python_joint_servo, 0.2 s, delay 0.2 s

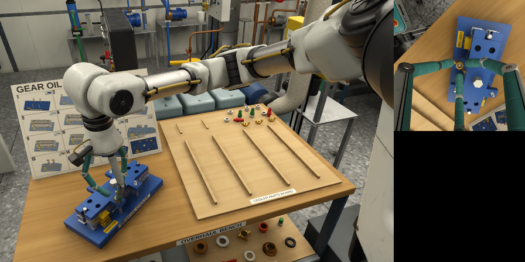R joints 45 50 -55 117 64 -100 101, 500 -251 963, 0 -1 -100, 71 -71 0, 23, tips 0 -18 200, 15 9 199, -16 9 199. Torso joints 498. Base. Camera 244 213 1483, 9 -82 -56, -99 -12 1
arm.servo_j([0.781, 0.880, -0.960, 2.039, 1.119, -1.744, 1.756])
arm.gripper.move(0.023)
arm.move_thumb(0.000, -0.018, 0.200)
arm.move_index(0.015, 0.009, 0.199)
arm.move_middle(-0.016, 0.009, 0.199)
torso.move(0.498)
base.move(0.000, 0.000, 0.000)

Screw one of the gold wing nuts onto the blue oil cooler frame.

arm.servo_j([0.853, 0.924, -1.059, 2.049, 1.154, -1.679, 0.772])
arm.move_index(0.015, 0.010, 0.199)
